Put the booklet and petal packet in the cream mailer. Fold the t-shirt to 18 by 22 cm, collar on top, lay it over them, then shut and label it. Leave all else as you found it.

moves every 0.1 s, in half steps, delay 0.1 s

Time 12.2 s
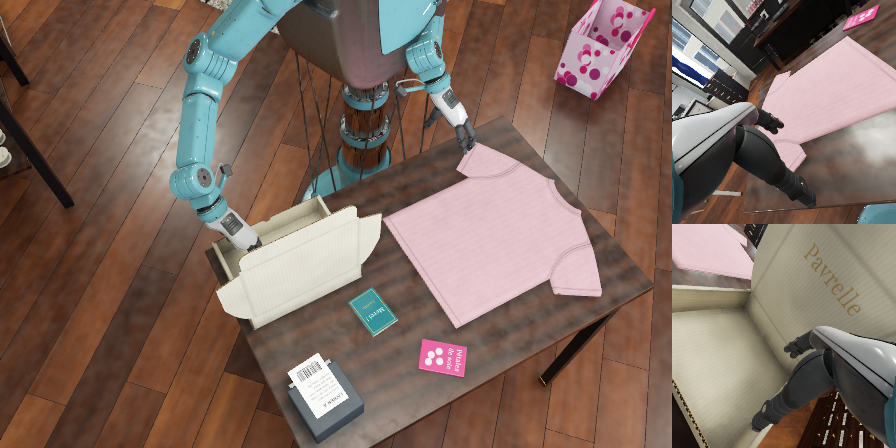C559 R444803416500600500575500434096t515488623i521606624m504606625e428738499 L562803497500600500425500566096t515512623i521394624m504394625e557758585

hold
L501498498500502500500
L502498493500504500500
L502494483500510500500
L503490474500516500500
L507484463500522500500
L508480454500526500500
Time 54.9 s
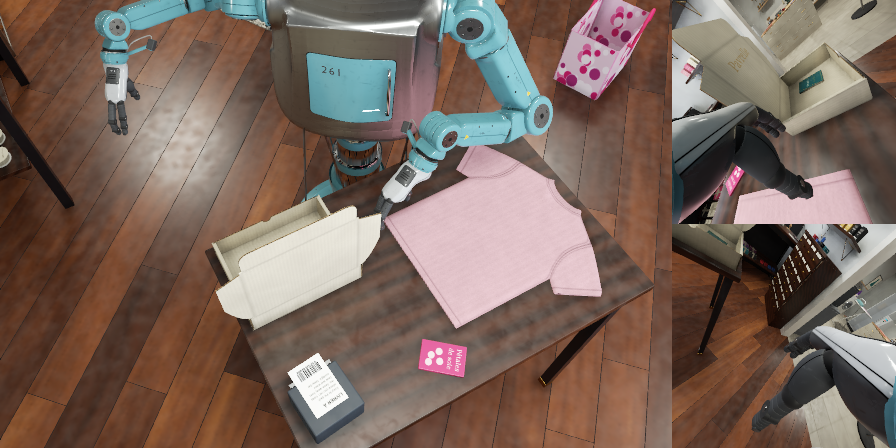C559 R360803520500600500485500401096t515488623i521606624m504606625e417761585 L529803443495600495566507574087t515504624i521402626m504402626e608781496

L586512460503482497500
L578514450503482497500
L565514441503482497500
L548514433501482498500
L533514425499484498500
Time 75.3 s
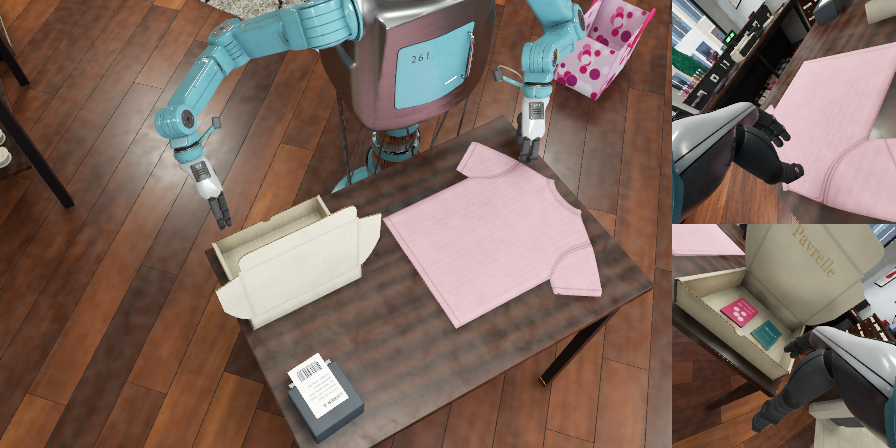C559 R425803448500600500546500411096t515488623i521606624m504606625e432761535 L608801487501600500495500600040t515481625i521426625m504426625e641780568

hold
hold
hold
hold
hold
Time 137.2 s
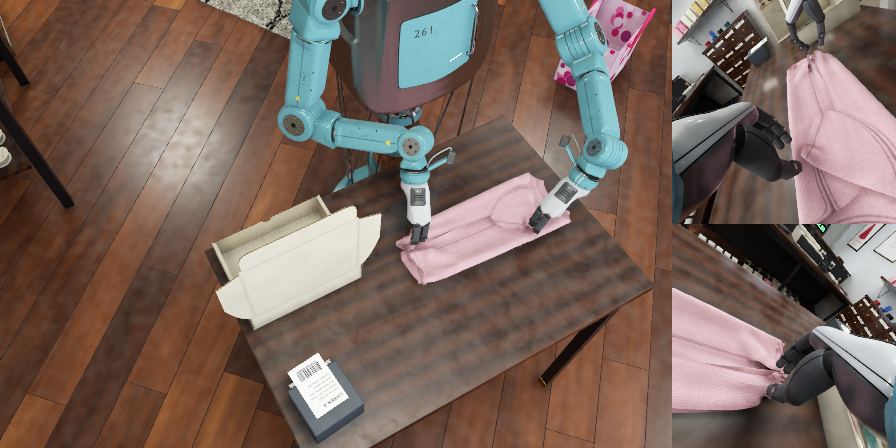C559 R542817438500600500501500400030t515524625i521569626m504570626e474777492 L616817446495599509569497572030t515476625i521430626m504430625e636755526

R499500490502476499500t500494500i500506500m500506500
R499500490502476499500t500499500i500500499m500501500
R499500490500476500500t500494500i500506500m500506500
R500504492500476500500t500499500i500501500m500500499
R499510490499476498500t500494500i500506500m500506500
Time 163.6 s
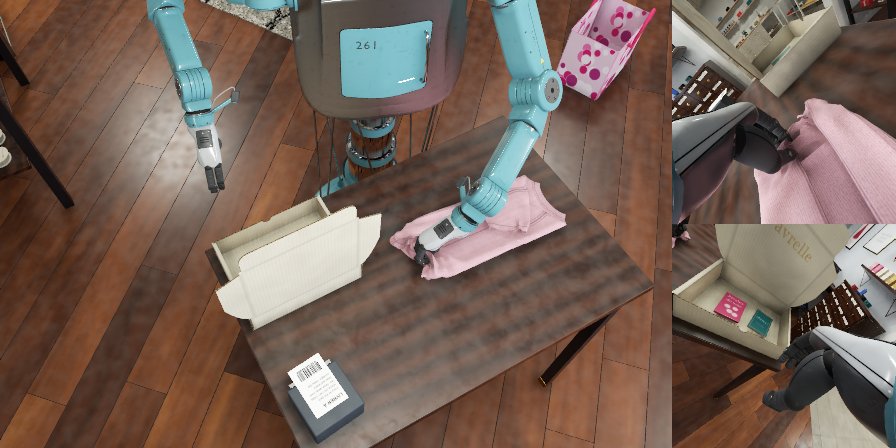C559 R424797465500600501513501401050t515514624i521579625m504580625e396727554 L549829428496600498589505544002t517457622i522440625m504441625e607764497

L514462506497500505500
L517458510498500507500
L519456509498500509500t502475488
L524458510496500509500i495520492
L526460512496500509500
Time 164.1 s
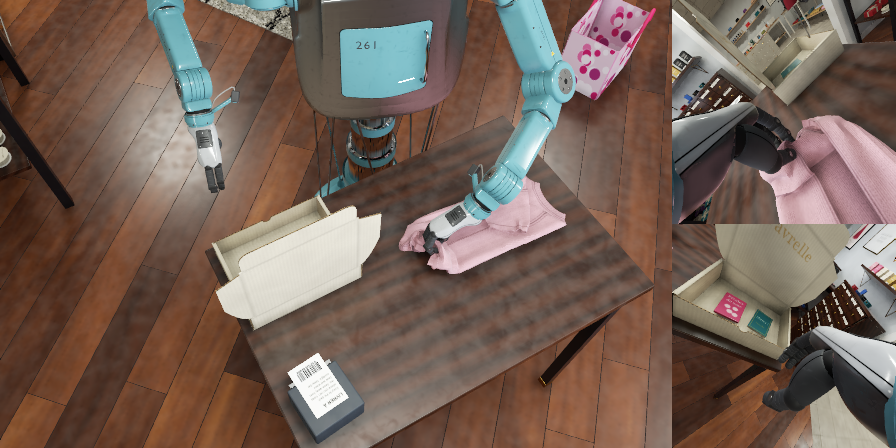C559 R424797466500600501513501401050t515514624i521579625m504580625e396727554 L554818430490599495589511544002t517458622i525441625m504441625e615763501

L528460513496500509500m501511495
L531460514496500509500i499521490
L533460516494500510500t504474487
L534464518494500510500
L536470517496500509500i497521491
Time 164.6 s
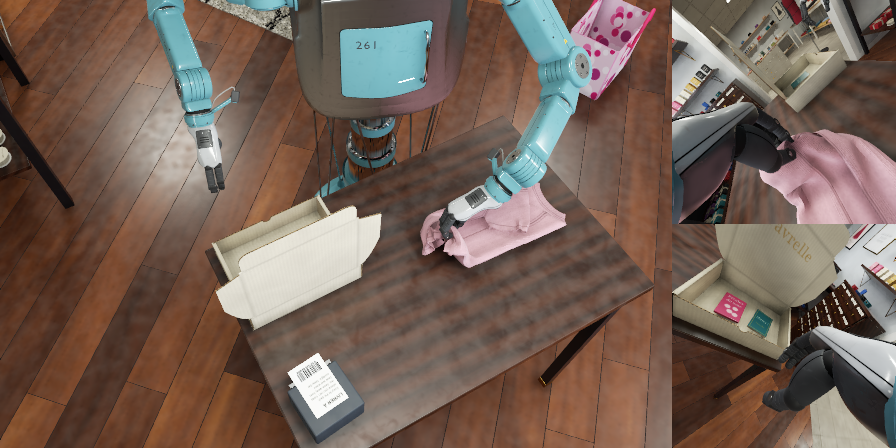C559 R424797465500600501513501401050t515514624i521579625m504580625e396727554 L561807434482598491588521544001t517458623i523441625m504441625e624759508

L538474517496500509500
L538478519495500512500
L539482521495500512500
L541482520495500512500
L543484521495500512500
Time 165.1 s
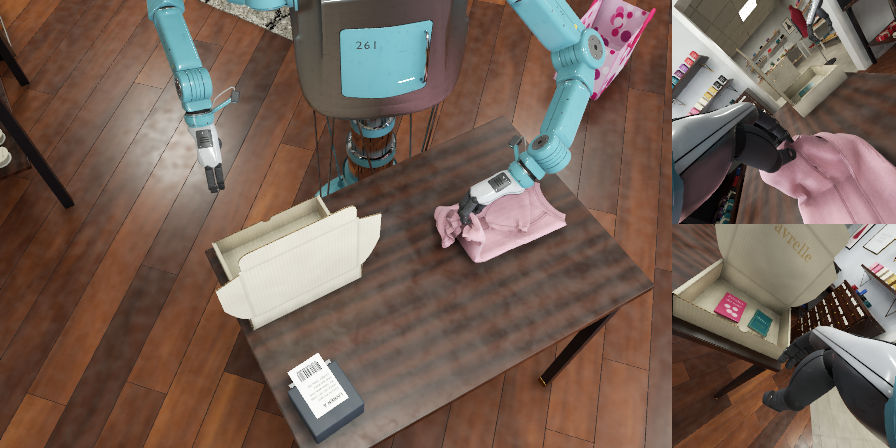C559 R424797466500600501513501401050t515514624i521579625m504580625e396727554 L571801439472595486585531543001t517457623i523440626m504441625e632755517

L543488521494500510500
L541492520496500509500
L534496518498500509500
L526498514498500507500
L519500509
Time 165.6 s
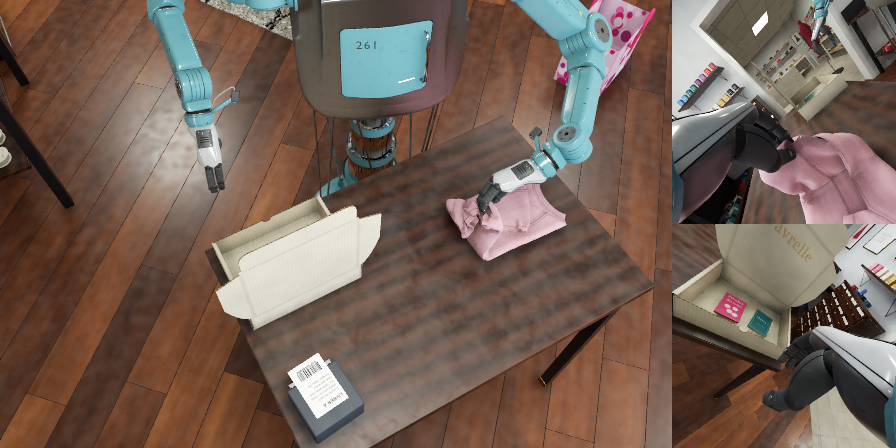C559 R424797466500600501513501401050t515514624i521579625m504580625e396727554 L581798444464592483582540541001t517457622i523440626m504441625e637752526

L512500505499500502500
L505500503
hold
L500500500
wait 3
L504500501
L509500504499500502500
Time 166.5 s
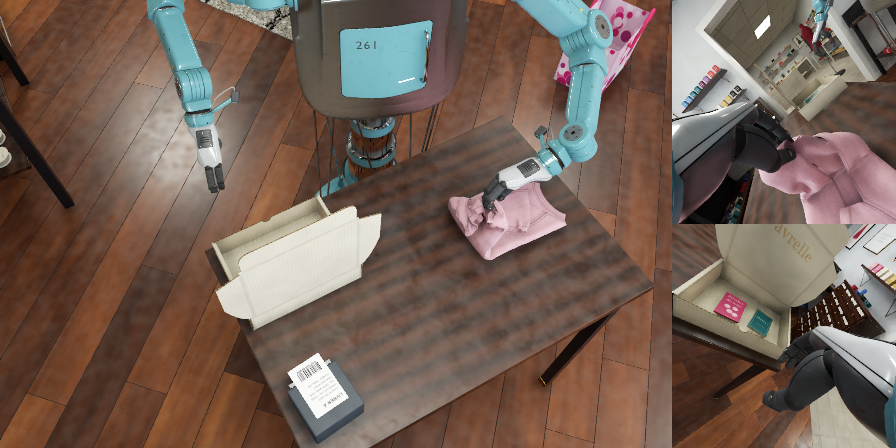C559 R424797466500600501513501401050t515514624i521579625m504580625e397727554 L583798445463591482581541541001t517457622i523440626m504441625e638752528

L517502510497500505500
L525504514497500505500
L533504516496500507500
L538508519496500509500
L538510519496500509500
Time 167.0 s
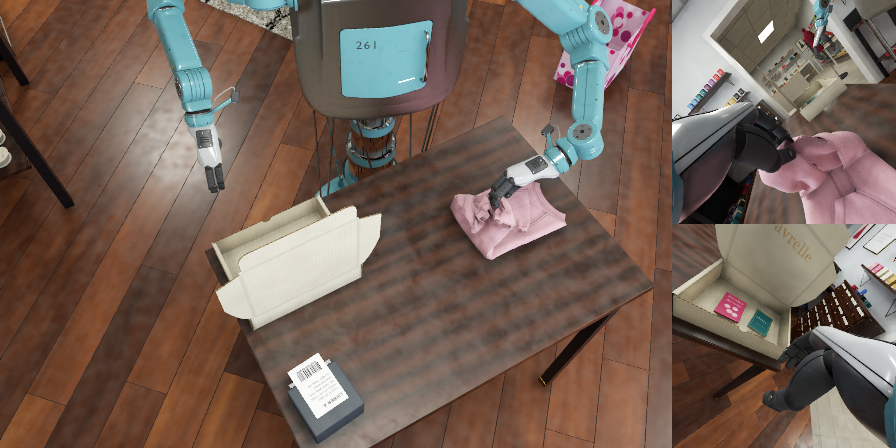C559 R424797466500600501513501401050t515514624i521579625m504580625e397727554 L588798447459589480580546540001t517457622i523440626m504441625e638752532

L534512520496500507500
L532516518496500507500e499500513
L533520516496500507500
L533524516496500507500
L529528517496500507500
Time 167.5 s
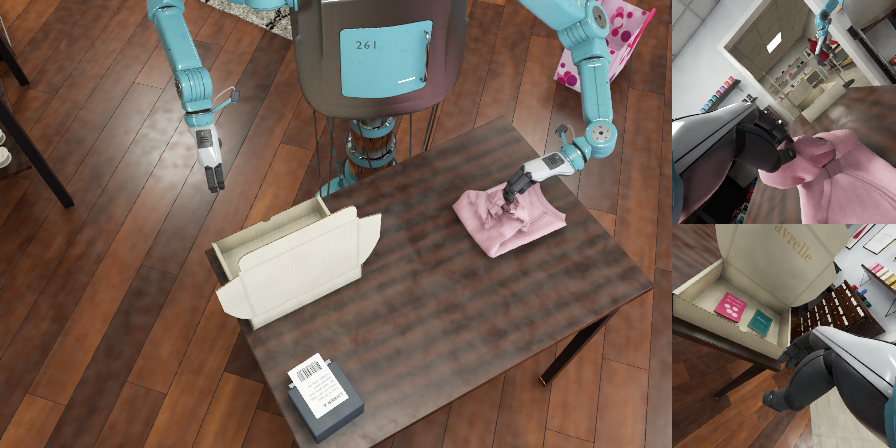C559 R424797466500600501513501401050t515514624i521579625m504580625e396727554 L597802452452585476576553538001t517457622i523440626m504441625e637752536

L527532515498500507500
L526534512498500507500
L524534510498500507500
L522534511497500505500
L519532507499500502500
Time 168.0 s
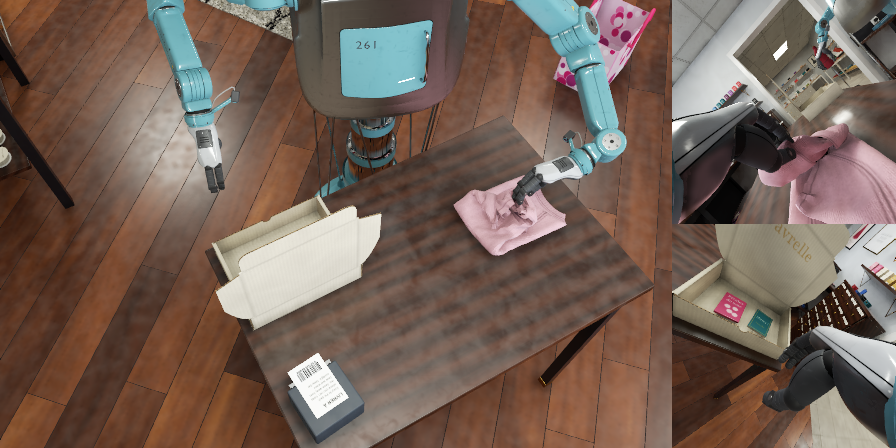C559 R424797466500600501513501401050t515514624i521579625m504580625e396727554 L604810456447580474572560536001t517457622i523440626m504441625e634757536

L512528505499500502500
L507520504
L505512503
L502506501
hold
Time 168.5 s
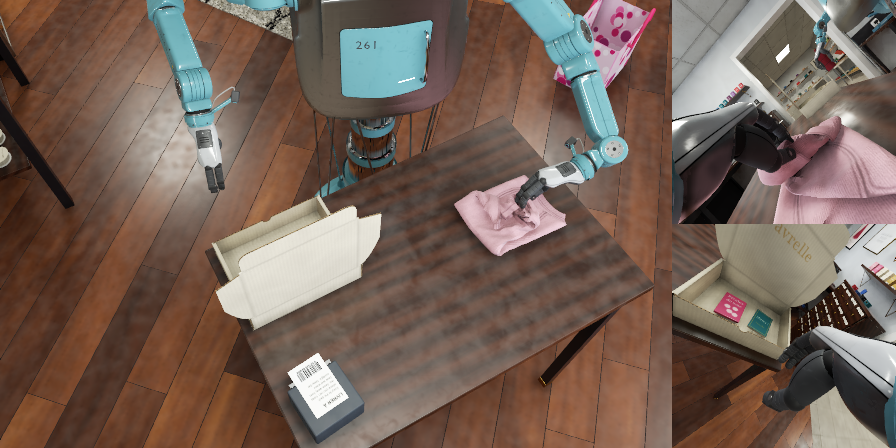C559 R424797465500600501513501401050t515514624i521579625m504580625e396727554 L607816457445579472571562535001t517457622i523440626m504441625e631759533

hold
L502500499
hold
hold
L502502501
L505504503
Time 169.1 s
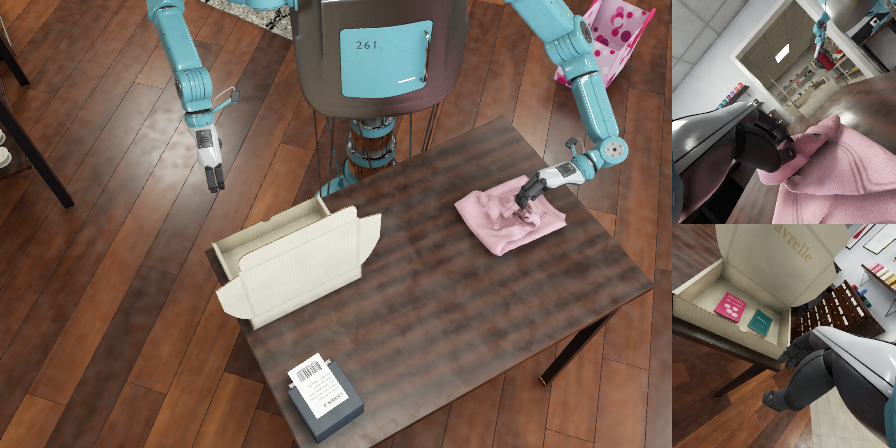C559 R424797466500600501513501401050t515514624i521579625m504580625e396727554 L608817457445579473571561535001t517457622i523440626m504441625e631759532

L507508504
L510510506
L510510506501500502500
L510510506
L507508504
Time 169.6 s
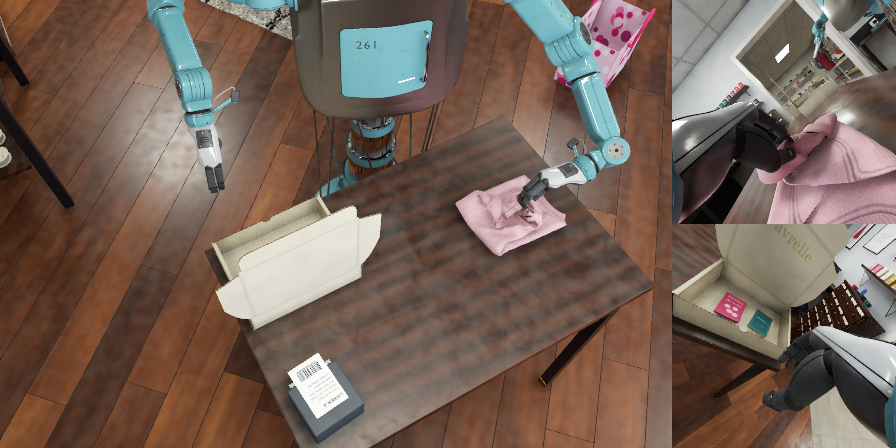C559 R424797466500600501513501401050t515514624i521579625m504580625e396727554 L610818458445579473570562535001t517457622i523440626m504441625e630760531

L505506505t502475487
L505504503t501483492i498517493m500508496
Lt499498499i498507497m500503499
L502498501t498511502i499498499m500496500
L502498501i499500500m500498500
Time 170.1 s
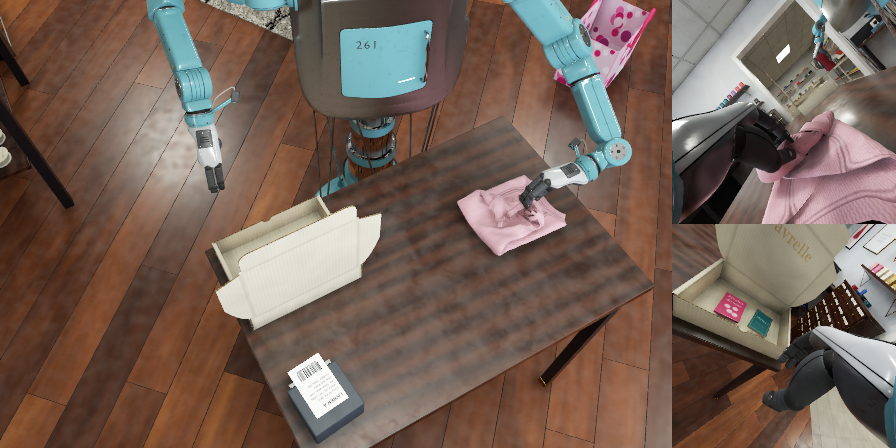C559 R424797466500600501513501401050t515514624i521579625m504580625e397727554 L611820459445579473570562535002t517458623i522440626m504441625e630760530

L505498503t499515501i499493500m500492500
Lt500507500i500497500m500498500
L502498501t500507500i500493500m500493500
L502498501t500501500i500497500m500498500
L504498501t500506500i500493500m500493500
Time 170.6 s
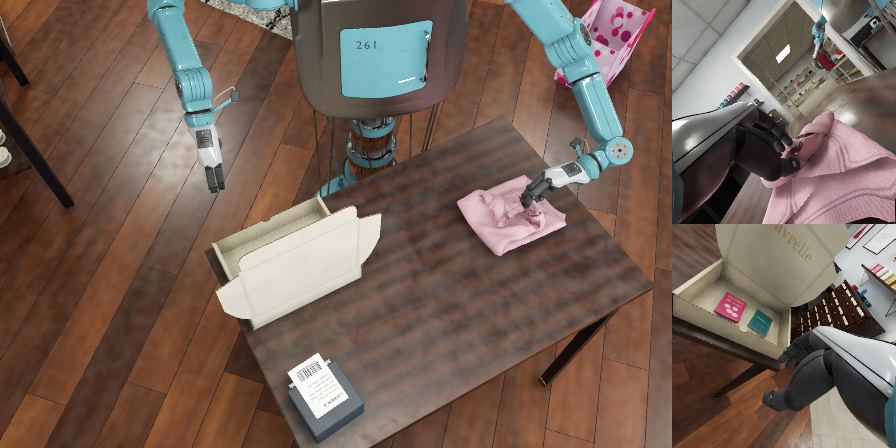C559 R424797466500600501513501401050t515514624i521579625m504580625e397727554 L612819460445579473570562535022t515472624i521436625m504435625e630760530

L505500503t500502500i500498500m500498500
Lt500507500i500493500m500493500
L502498501t500506500i500494500m500494500
L507496504499500498500
L512492507501500496500
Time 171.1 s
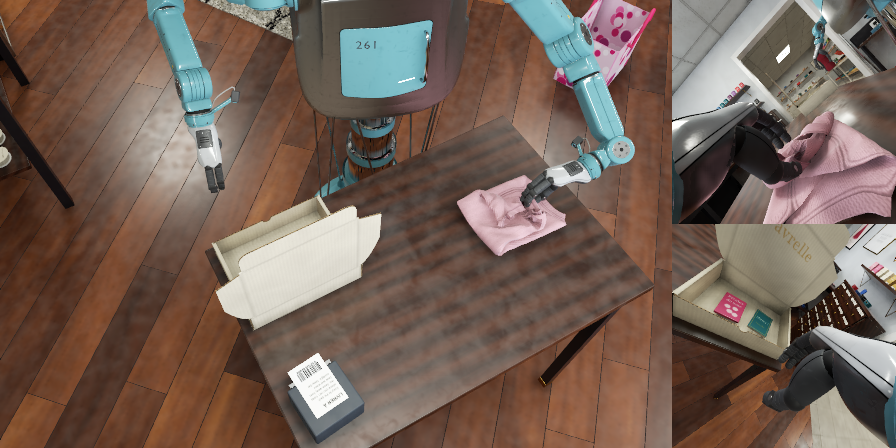C559 R424797466500600501513501401050t515514624i521579625m504580625e396727554 L613819460445579473570562535037t515479624i521427625m504427625e631760531

L518486512504500493500
L523480516506500490500t500499500i500501500m500501500
L518476514507500488500
L508476508506498486500t500498500i500502500m500502500e529466531
L499476504508498485500t501495500i500502500
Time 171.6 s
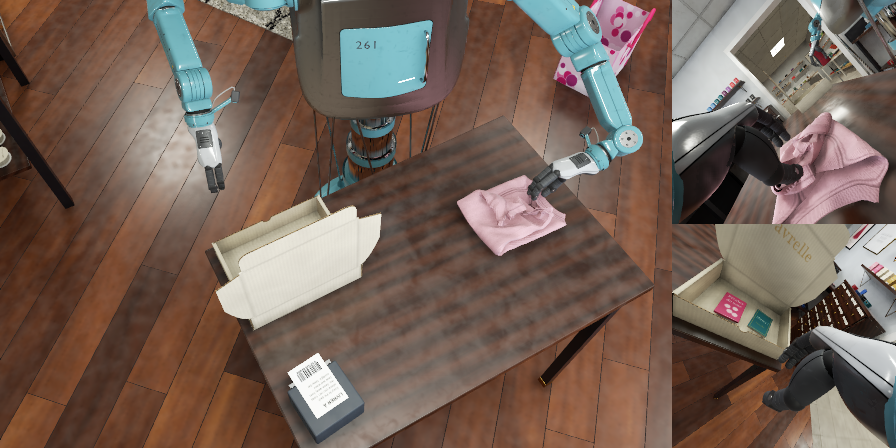C559 R424797466500600501513501401050t515514624i521579625m504580625e396727554 L618815463451584476575555538040t515481624i521425625m504425625e635755536

L491476505508498485500t500498500m500502500
L486474504508498483500t500495500i500503500
L482476503508498483500t501489498i500508499m500504499
L477476500508498485500t500499500i500501500m500501500
L471478500508498485500t500494499i500504500m500504500
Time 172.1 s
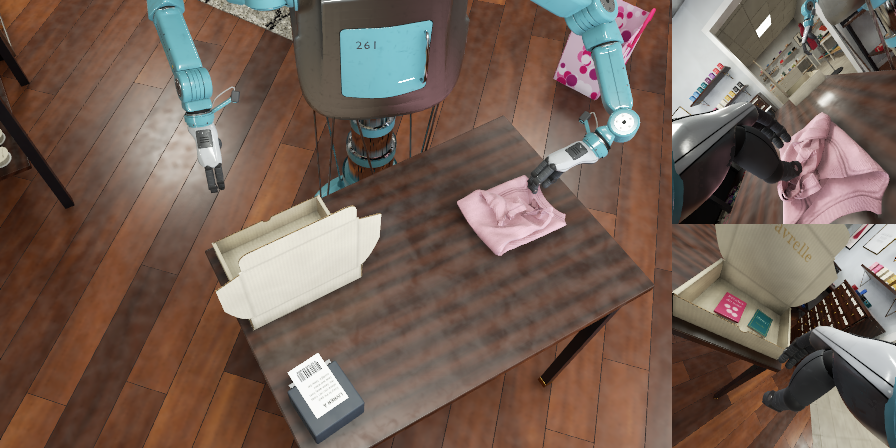C559 R424797466500600501513501401050t515514624i521579625m504580625e397727554 L616809465464592482581540543031t515475624i521430625m504428625e642745543

L466480497506498486500t499505501i500498501m500501501
L464482495505498488500t500503501
L469488494504500493500t500504501i500499500
L478492496503500495500
L489496499
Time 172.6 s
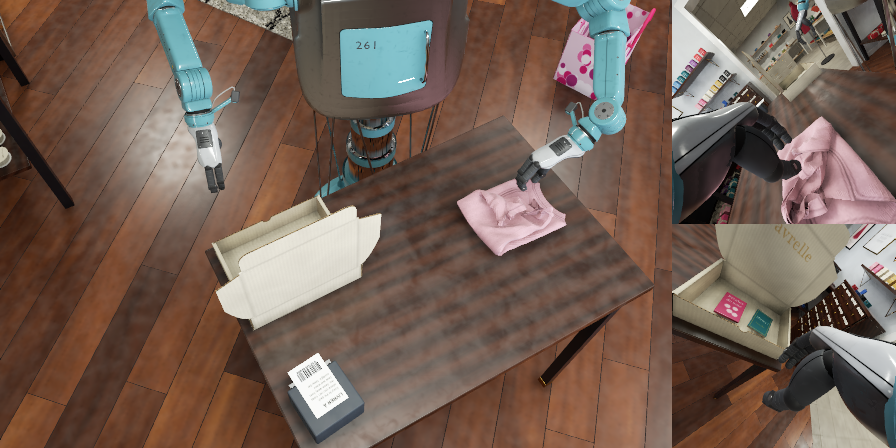C559 R424797466500600501513501401050t515514624i521579625m504580625e397727554 L608804464476596487584528546030t515475624i521431626m504430626e646738543

hold
hold
hold
L491502490501500498500i500499500
L480504481504500493500t500502500i500498500m500499500
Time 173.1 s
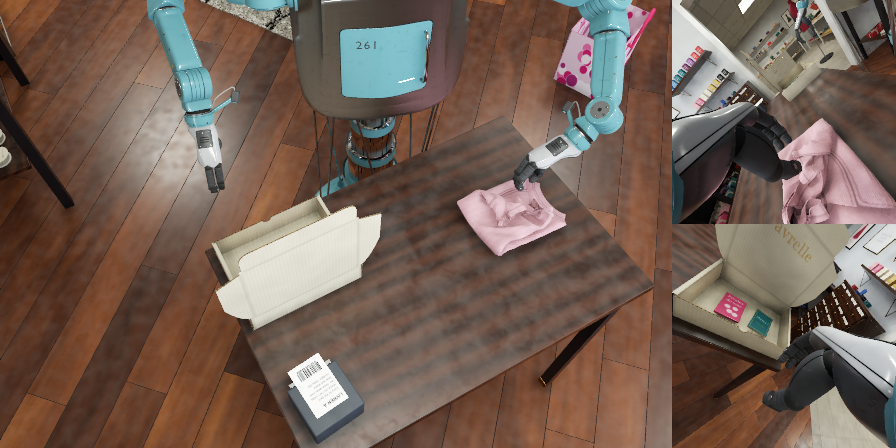C559 R424797466500600501513501401050t515514624i521579625m504580625e397727554 L606804464477596488585526546030t515476624i521431625m504430626e647737543

L467512470507500488500
L459518463508500485500t500502500i500498500m500498500
L458524462508500483500
L463528464508500483500t500502500i500499500
L471534469505500488500t500501500
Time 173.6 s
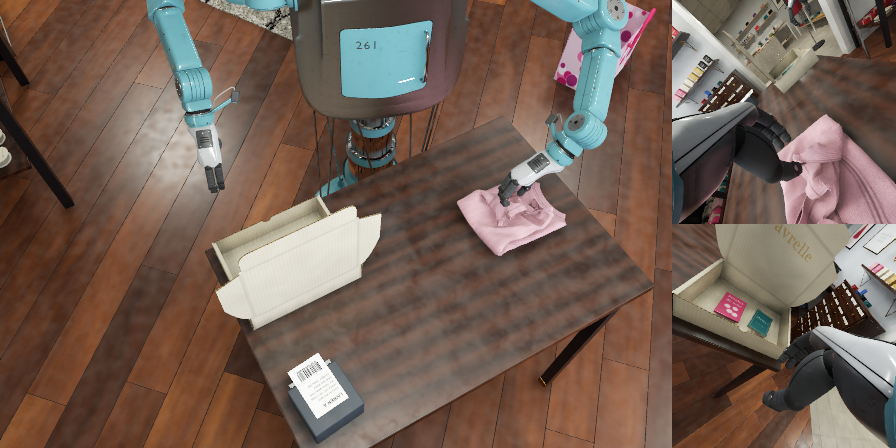C559 R424797466500600501513501401050t515514624i521579625m504580625e396727554 L598809455489599494587512548034t515478624i521428625m504428626e644743534

L476538473504500493500
L483534482
L491526488499500498500
L496516495
hold
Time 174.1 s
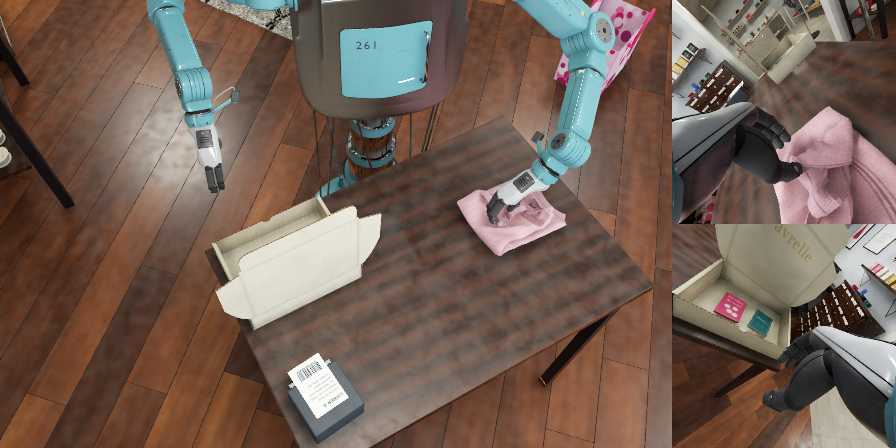C559 R424797465500600501513501401050t515514624i521579625m504580625e396727554 L593817450494600497588507548035t515478624i521428625m504428626e638751526

hold
hold
L501506502
L501512502
L501520502
L501524502
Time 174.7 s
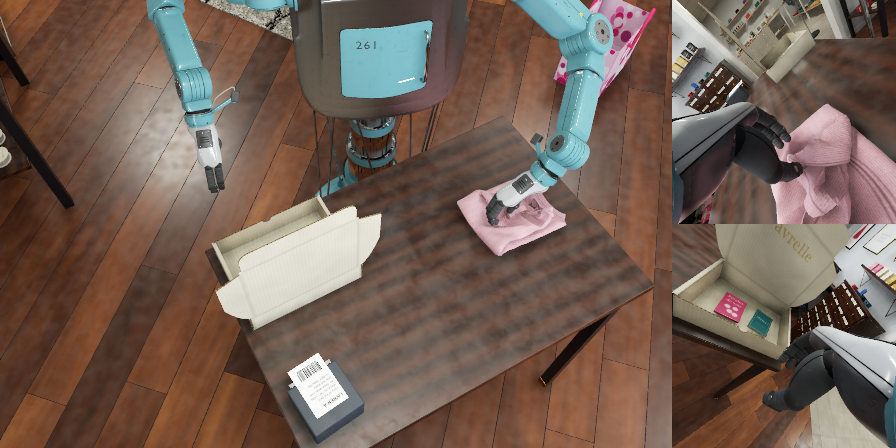C559 R424797466500600501513501401050t515514624i521579625m504580625e396727554 L593819450494600497588507548035t515478624i521428625m504428626e637752526

L501526502
L501526502
L502522501
L502516501
hold
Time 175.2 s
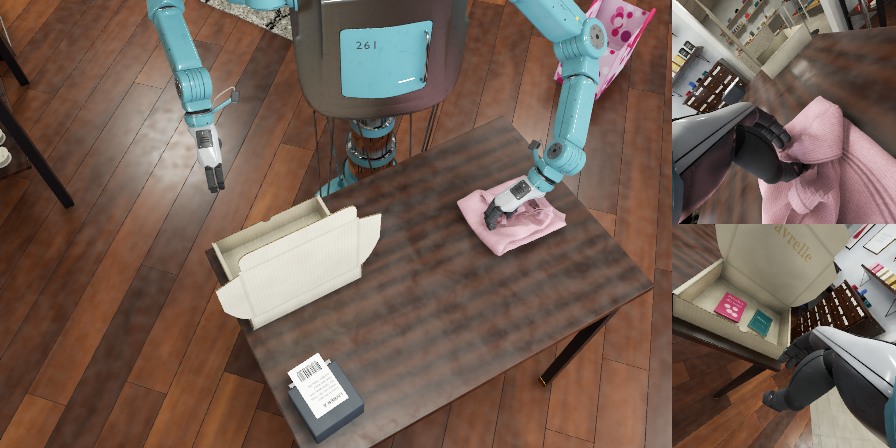C559 R424797466500600501513501401050t515514624i521579625m504580625e397727554 L594825451494600497588507548035t515478624i521428625m504428626e635755526

hold
Lt500497500i500502500m500503500
Lt500494499i500504499m500503499
Lt501482496i499511498m500506498
Lt502473492i499517496m500509497
Lt503475491i499516495m500509497
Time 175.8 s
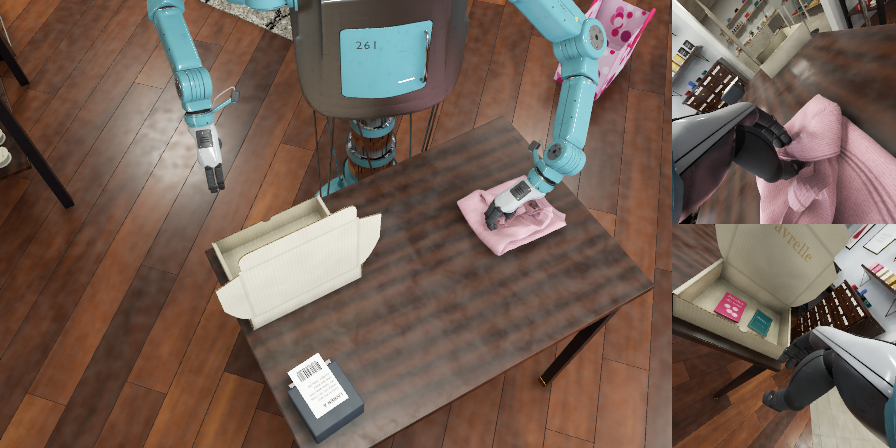C559 R424797466500600501513501401050t515514624i521579625m504580625e397727554 L594826451494600497588507548025t515472624i521433624m504431625e635755526

Lt502480492i500514495m500509497
Li500511496m500507498
Lt502485494i500512496
Lt502484493i499514495m500505499
Lt502483493i499516495m501505500
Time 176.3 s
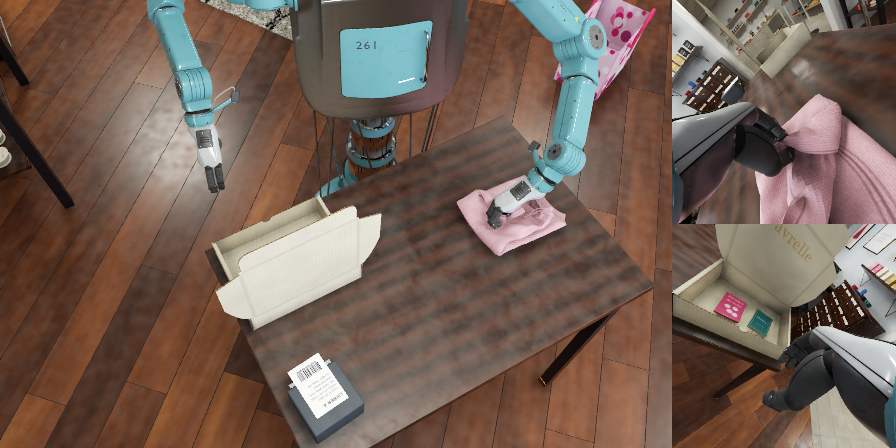C559 R424797466500600501513501401050t515514624i521579625m504580625e397727554 L594826451494600497588507548000t516456620i521441623m504442622e635755526

Lt502483492i499517494m501506499
Lt502482491i499518493
Lt502480491i499519493m500507498
hold
Li500519492
Lt503478489i500520491m500507497
hold
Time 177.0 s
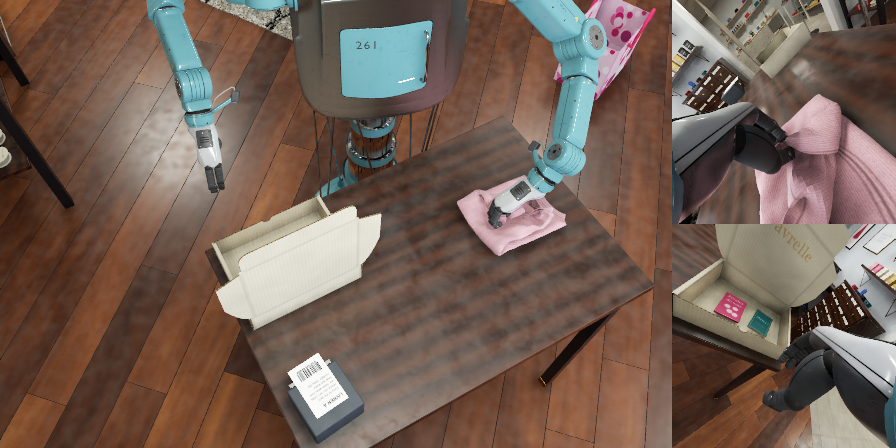C559 R424797466500600501513501401050t515514624i521579625m504580625e397727554 L594826451494600497588507548000t516456621i520441625m504445623e635755526

hold
L501494502500498500500t502478489m501507497
L501486504500496500500
L504478507500494500500
L505472511500494500500i497520492
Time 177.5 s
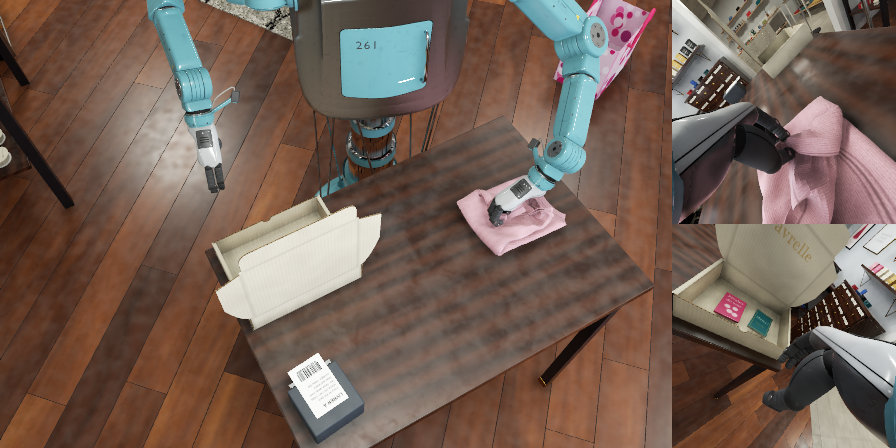C559 R424797466500600501513501401050t515514624i521579625m504580625e397727554 L594824451494600496587507550000t517456621i523442625m505446623e636754526

L505470511500494500500
L505470509500492500500t502478489
L505476509t502477489m500508497
L502482508501496502500
L501490504
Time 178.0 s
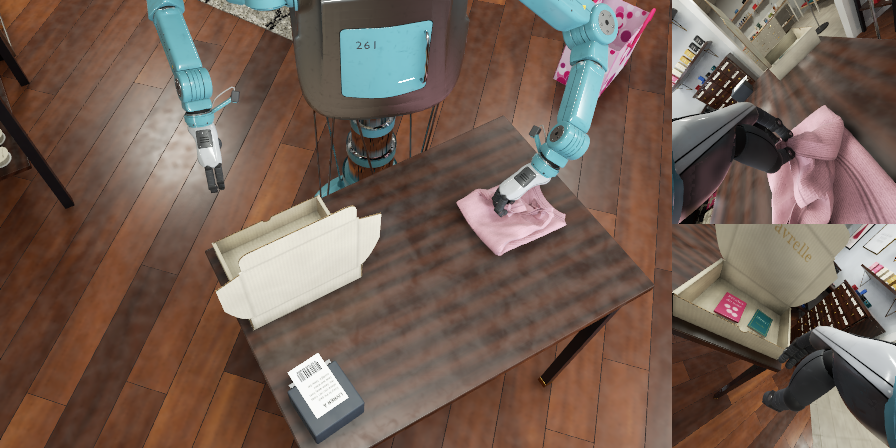C559 R424797466500600501513501401050t515514624i521579625m504580625e397727554 L595817454494600496584507554000t517455622i527445625m505446624e640749530

Lt502476488m500509496
Li493518492
hold
hold
hold
